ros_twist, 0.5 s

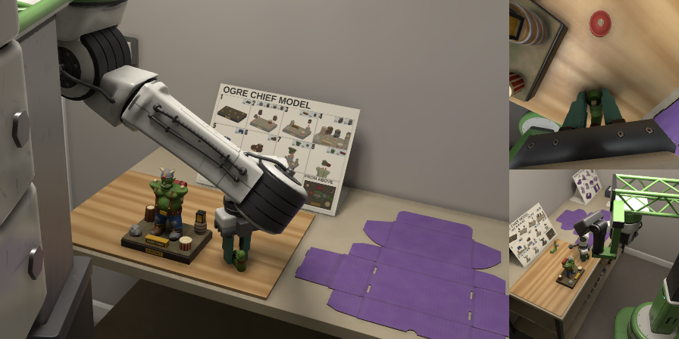R 549 -263 864, 0 0 -100, 42 -91 0, 29. Base. Camera -626 -253 1651, 90 -3 -43, 0 -100 7

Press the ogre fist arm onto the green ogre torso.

twist: {linear: {x: 0.003, y: 0.007, z: 0.093}, angular: {x: 0.00, y: 0.01, z: 0.06}}
gripper: {position: 0.026}
cmd_vel: {linear: {x: 0.000, y: 0.000}, angular: {z: 0.000}}
